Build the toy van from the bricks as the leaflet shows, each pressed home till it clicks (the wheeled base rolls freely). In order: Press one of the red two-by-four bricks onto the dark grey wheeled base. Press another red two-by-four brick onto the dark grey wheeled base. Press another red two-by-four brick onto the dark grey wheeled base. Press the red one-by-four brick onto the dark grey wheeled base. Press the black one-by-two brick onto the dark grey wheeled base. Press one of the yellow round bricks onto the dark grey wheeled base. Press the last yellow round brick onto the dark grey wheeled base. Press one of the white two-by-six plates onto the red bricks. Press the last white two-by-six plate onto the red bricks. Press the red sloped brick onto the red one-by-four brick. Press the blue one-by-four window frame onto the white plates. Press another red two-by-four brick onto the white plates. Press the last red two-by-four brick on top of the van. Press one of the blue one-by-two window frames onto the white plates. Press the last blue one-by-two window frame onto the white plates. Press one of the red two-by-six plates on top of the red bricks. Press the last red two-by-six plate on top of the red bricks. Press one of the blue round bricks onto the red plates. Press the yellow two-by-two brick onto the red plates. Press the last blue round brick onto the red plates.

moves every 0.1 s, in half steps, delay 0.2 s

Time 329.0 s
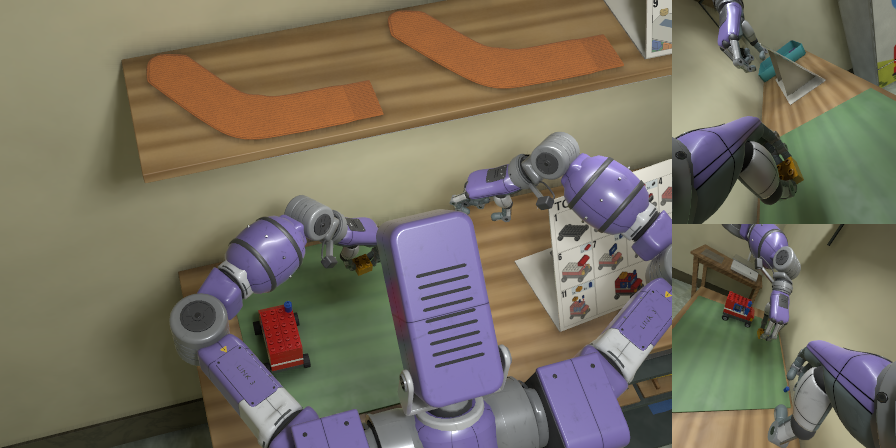C554 R566839502500600500403500524024t516519606i516574608m506543574r490540566e641806448 L506861487500600502409501460027t515474624i524432625m506432625r490458556e435812419

L419488421498516499500e443504415
L420488423499514498500e451506415
L418492423498514499500e458506415
L422500424498512499500e465504417
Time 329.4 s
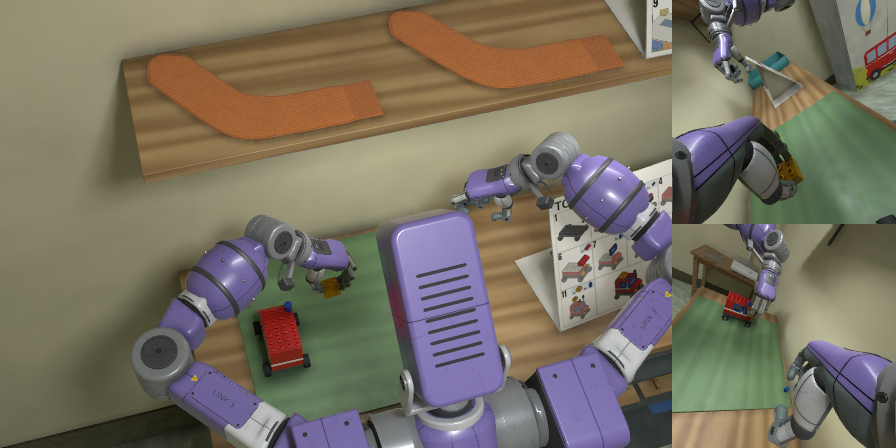C554 R566839502500600500403500524024t516519606i516574608m506543574r490540566e641806448 L489858471501600502405502469027t514474624i524432625m506432625r490458556e424813402

L425508427498508499500e470504415
L441514444498506499500
L460520464
L482518482
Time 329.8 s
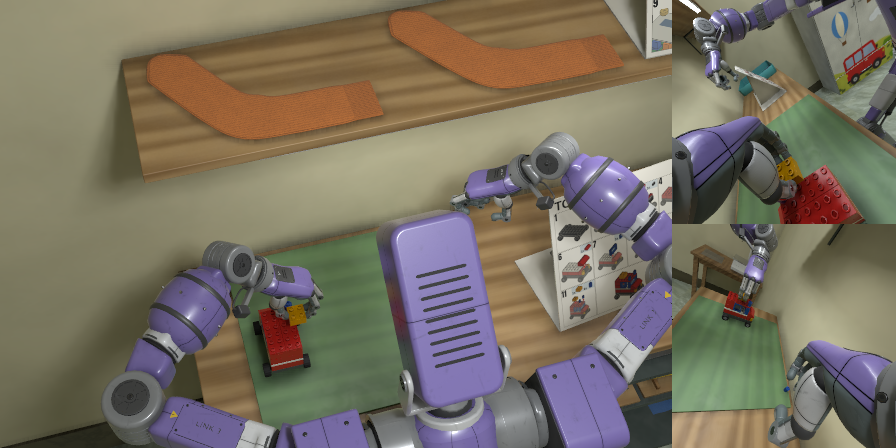C554 R566839501500600500403500524024t516519606i516574608m506543574r490540566e641806448 L473858455502600502403502476027t514474624i524432625m506432625r490458556e417814385

L494508492
hold
hold
L499506502498498499500
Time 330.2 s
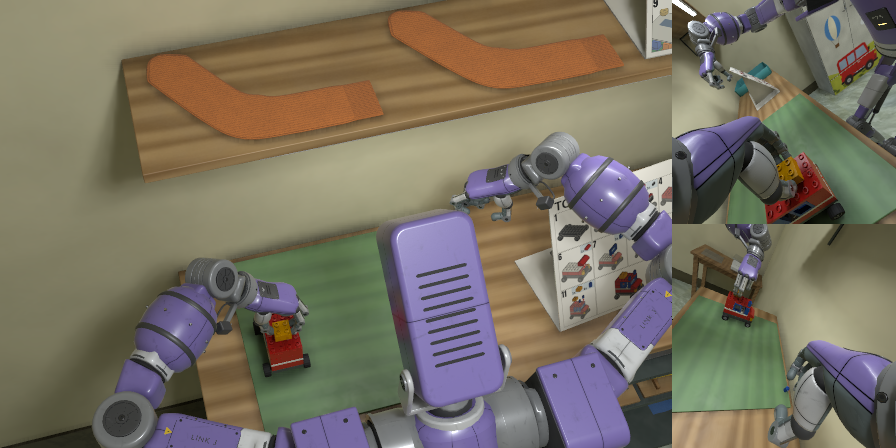C554 R566839502500600500403500524024t516519606i516574608m506543574r490540566e641806448 L471860452502600501403502477027t514474624i524432625m506432625r490458556e417815382

L499514504498496499500
L499514502
L500510500
hold
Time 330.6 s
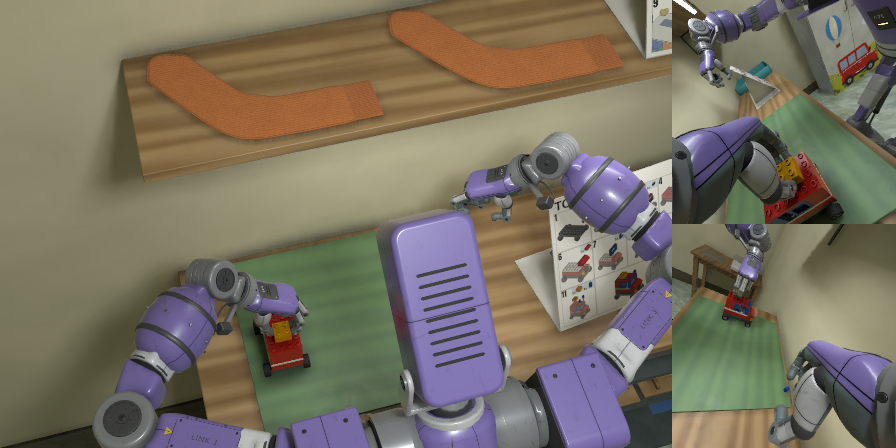C554 R566839502500600500403500524024t516519606i516574608m506543574r490540566e641806448 L470862452502600500403502475027t514474624i524432625m506432625r490458556e417815382

hold
hold
L499504502t501480495i499511497m500510497r500499500
L499506502t502474492i499514496m499513496
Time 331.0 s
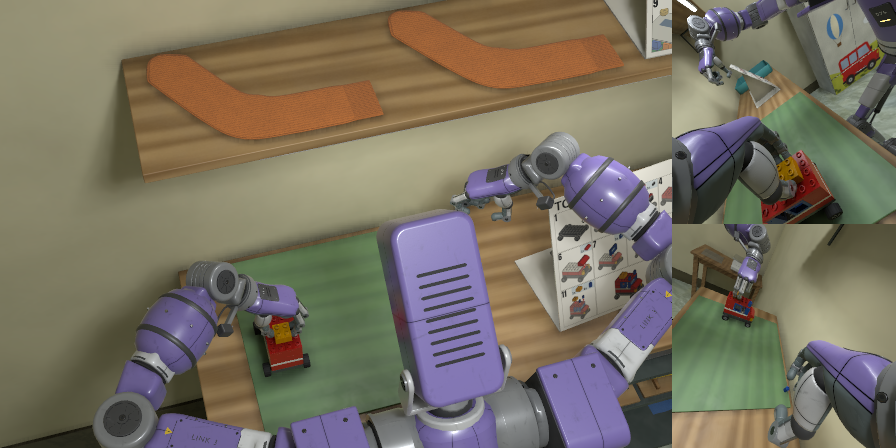C554 R567839501500600500403500524024t516519606i516574608m506543574r490540566e641806448 L470863452502600500403502475027t514474624i524432625m506432625r490458556e417816382

L500508500
L500512500t502473491i498514496m499514495
L498514499
L498518499
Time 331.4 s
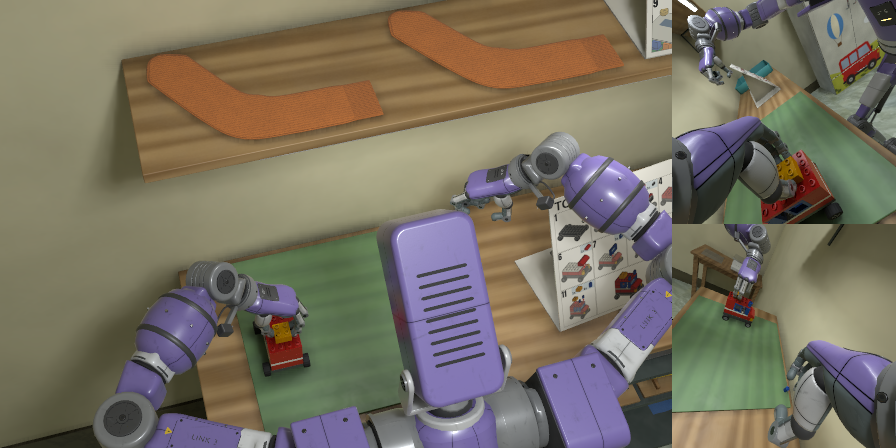C554 R567839501500600500403500524024t516519606i516574608m506543574r490540566e641806448 L470863453502600500403502475026t514473624i524433625m506432625r490457556e417816382

L498518499
L498518499
hold
Lt504473490i498513496
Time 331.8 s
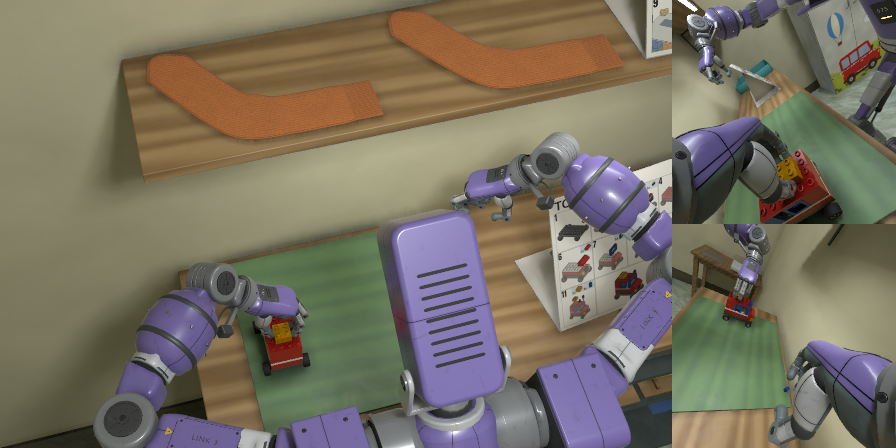C554 R567839501500600500403500524024t516519606i516574608m506543574r490540566e641806448 L470864453502600501403502475026t514473624i524433625m506432625r490457556e417816382

L499510498
L499504498
L501502498
hold
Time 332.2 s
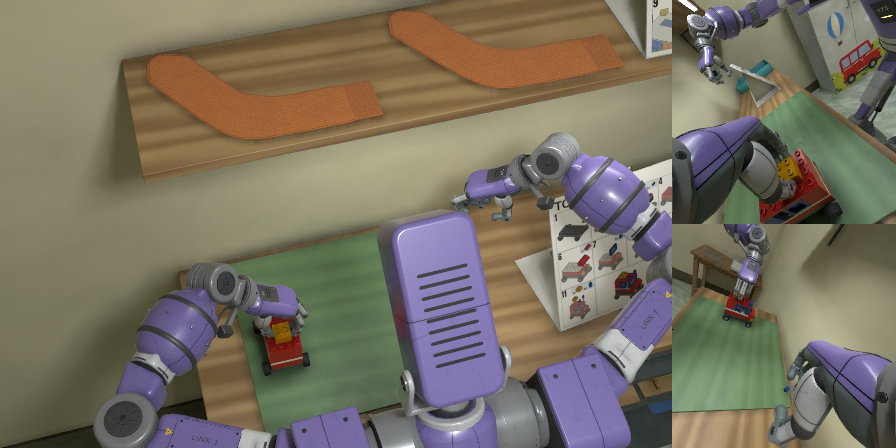C554 R567839501500600500403500524024t516519606i516574608m506543574r490540566e641806448 L470864453502600500403502475026t514473624i523432625m506432625r490457556e417816382

L500504500
hold
hold
L498502499
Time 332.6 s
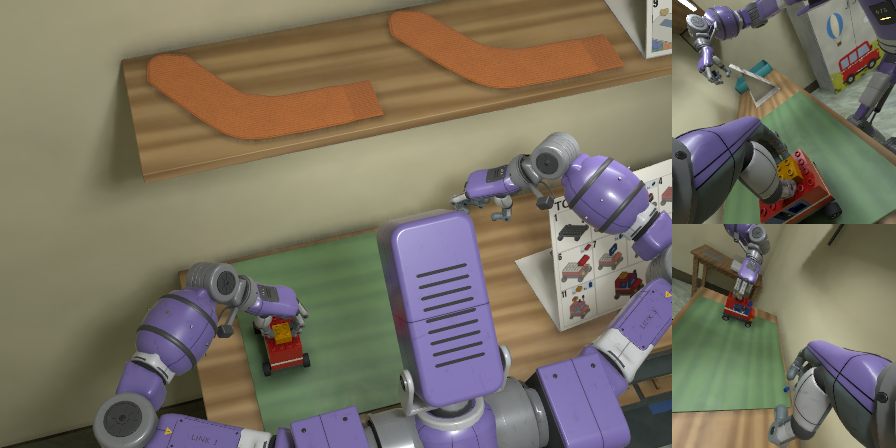C554 R567839501500600500403500524024t516519606i516574608m506543574r490540566e641806448 L470864453502600500403502475026t514473624i523432625m506432625r490457556e417816382

Lt502479494i499510498m500511497
L500500500t501493498i500503499m500504499
Lt500501500i500499500m500500499
Lt500501500m500499500
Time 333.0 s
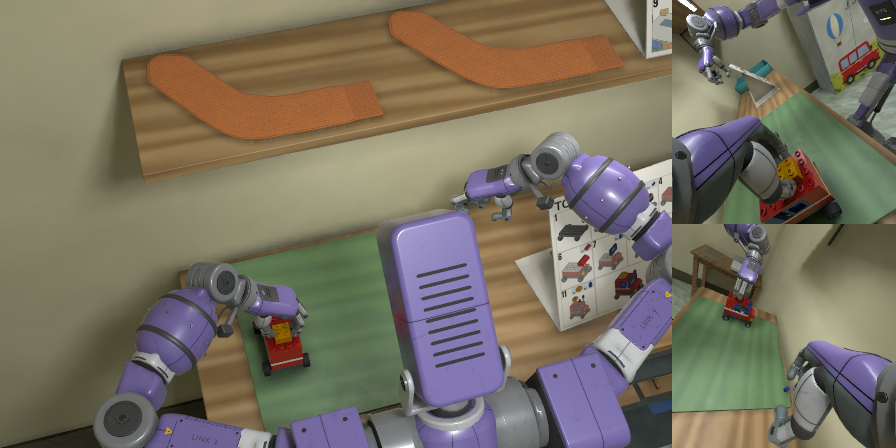C554 R567839502500600500403500524024t516519606i516574608m506543574r490540566e641806448 L470864453502600500403502475026t514473624i523432625m506432625r490457556e417816382

Lt500502500i500499500m500498500
Lt500502500i500498500m500498500
Lt500506500i500494500m500495500r500501502
Li500494500r500501505
Lt501504500i500497500r500503506
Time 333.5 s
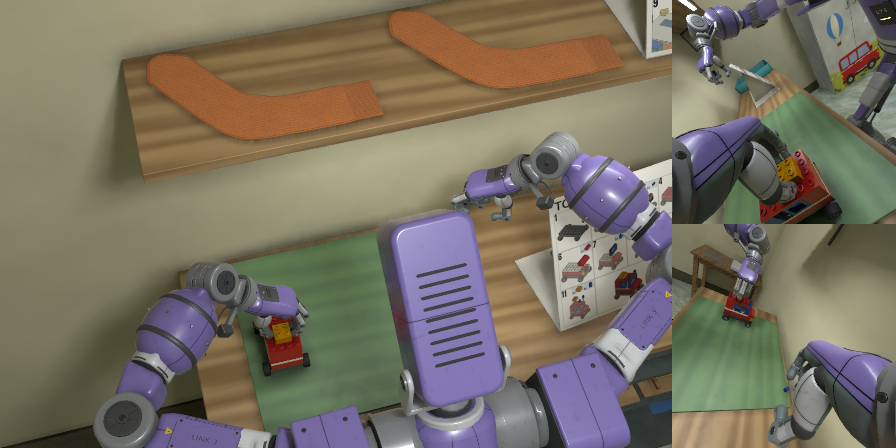C554 R566839502500600500403500524024t516519606i516574608m506543574r490540566e641806448 L470864453502600500403502475032t514476624i523429625m506429625r490457556e417816382

Lr500502507
L500498500
L500486500r500500503
L500474500r500500502
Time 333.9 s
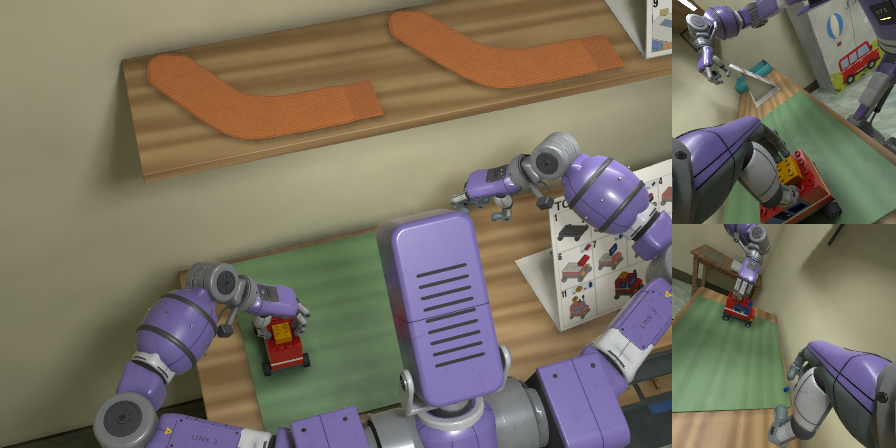C554 R566839502500600500403500524024t516519606i516574608m506543574r490540566e641806448 L470864453502600500403502475041t515481624i523425625m506425625r490460563e417816382

L500480500
L500492500
hold
hold
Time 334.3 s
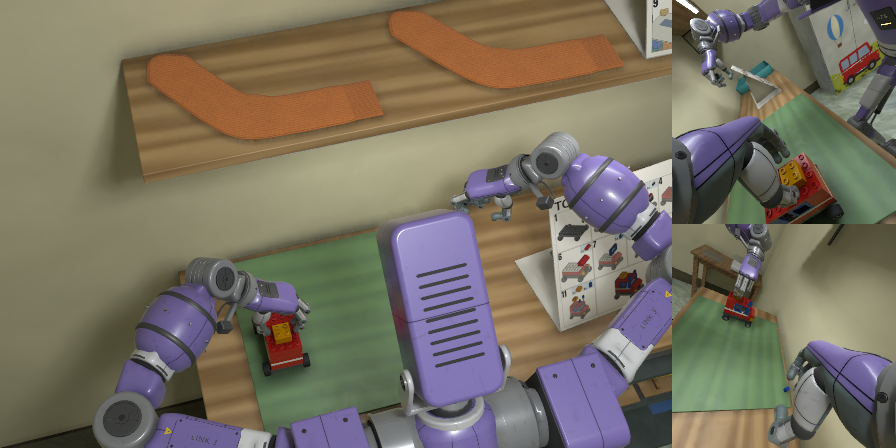C554 R566839501500600500403500524024t516519606i516574608m506543574r490540566e641806448 L470860452502600500403502475041t515481624i523425625m506425625r490460566e417815382

hold
Lt500504501i500495501m500504498
Lt500513502i497485502m499517487
Lt500523501i495479501m499529468
Lt500525498i494479498m500524459
Lt500518497i494484496m501512465
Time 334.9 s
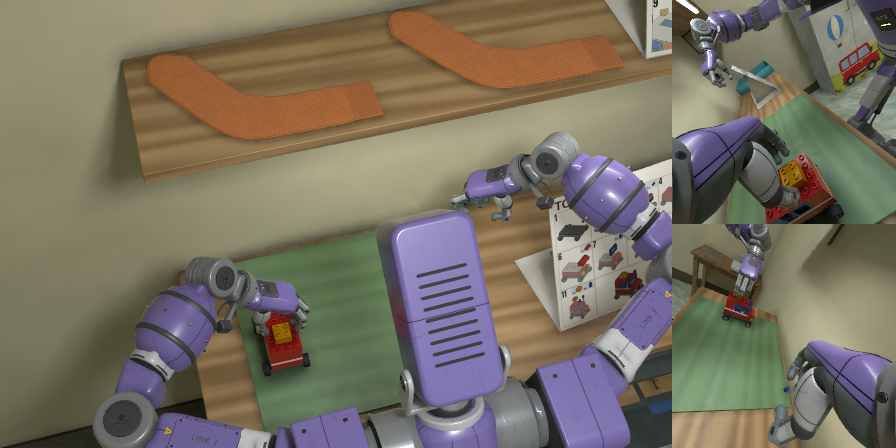C554 R566839502500600500403500524024t516519606i516574608m506543574r490540566e641806448 L470860453502600500403502475049t515490626i522414627m505438617r490460566e417815382

Lm501504484
Lm501502493
Li500499500m500500497
hold
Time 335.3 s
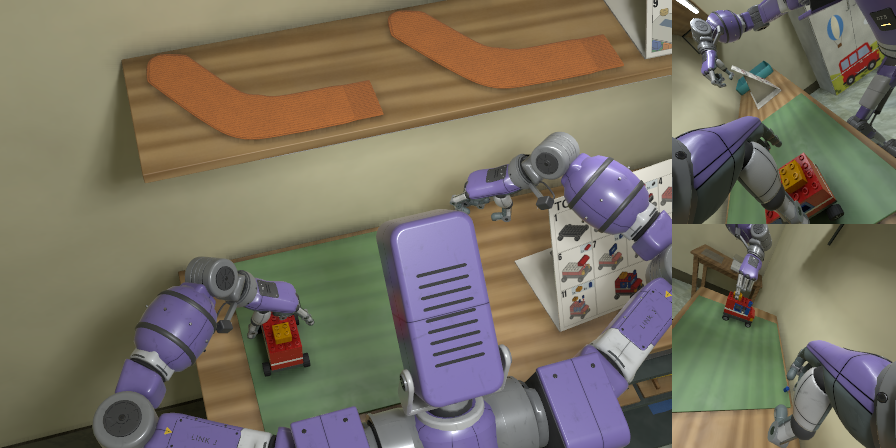C554 R566839502500600500403500524024t516519606i516574608m506543574r490540566e641806448 L470860453502600500403502475071t515511623i515395624m506457577r490460566e417815382

hold
L503478503
L511460513502502501500t501492502i500503501
L534468541510502503500t501487502i500508502e511484543
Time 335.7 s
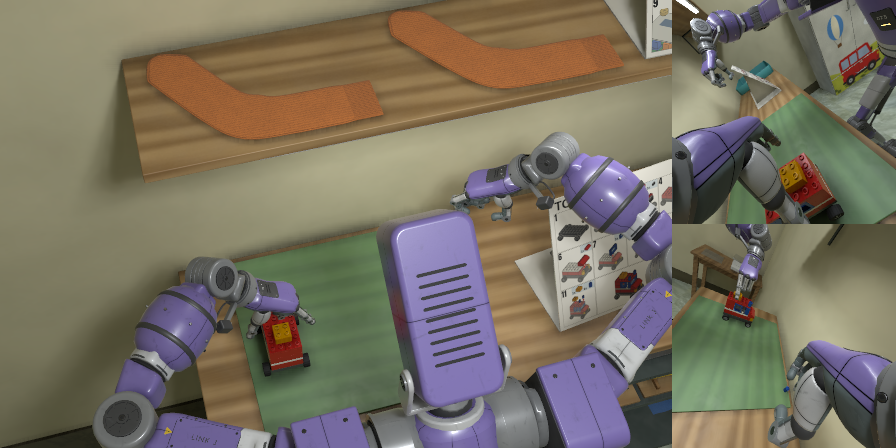C554 R566839502500600500403500524024t516519606i516574608m506543574r490540566e641806448 L470860453502600500403502475072t515512623i515394624m506456575r490460566e417815383

L556488568513504504500t500484501i500511501e519488566
L566504581517504505500t500489500i500513501e528494583
L571510585517504505500t500491500i500511500
L570514584517504505500t500489500i500512500
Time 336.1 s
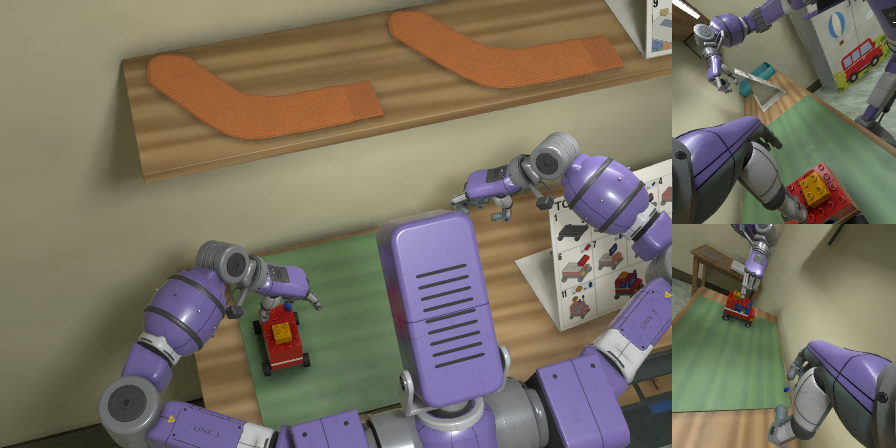C554 R566839501500600500403500524024t516519606i516574608m506543574r490540566e641806448 L478854463500600506403502477052t515497625i515405626m506456575r490460566e421812395

L570512584520504504500t500487500i500511500
L568516584520502504500t500489500i500511500
L570520584520502504500t500491500i500512500e549504568
L570522584520504504500t500491500i500512500e556504568
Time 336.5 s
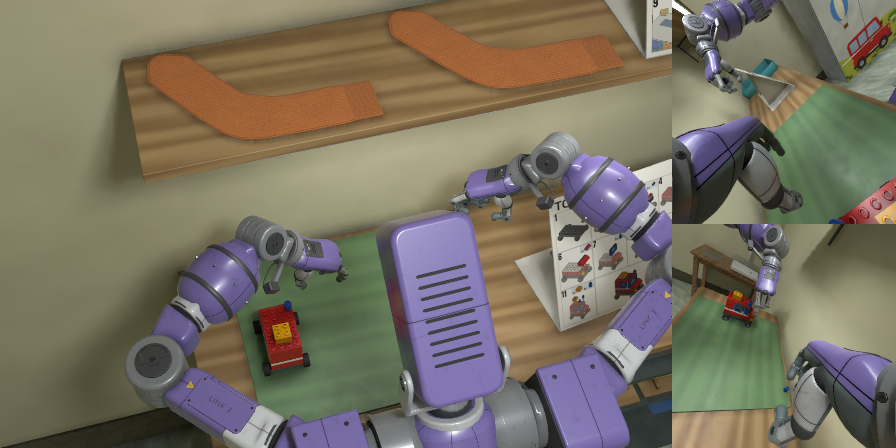C554 R566839502500600500403500524024t516519606i516574608m506543574r490540566e641807448 L493857480497598519402501480031t515484625i515419626m506456575r490460566e429814411

L568522584520504504500t500499499i500504499e560508565
L570528584520504504500t501488497i501513497m500500497r500500498e567514565
L570530584520504504500t500497500i500502500m501500500r500500501
L566532583520504504500t500492499i500508499m500500499r500500499
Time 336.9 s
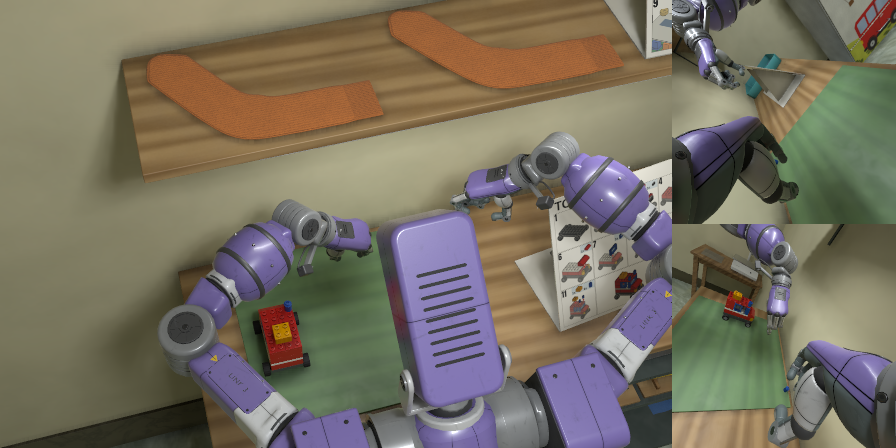C554 R566839501500600500403500524024t516519606i516574608m506543574r490540566e641806448 L507861498495595531401501483018t515477624i516431625m506456574r490460566e442815425

L566532583520504504500t499503501i499496501m500500502r500500501
L566538583520504504500
L564542581520502504500m500500501
L560550575516502502500
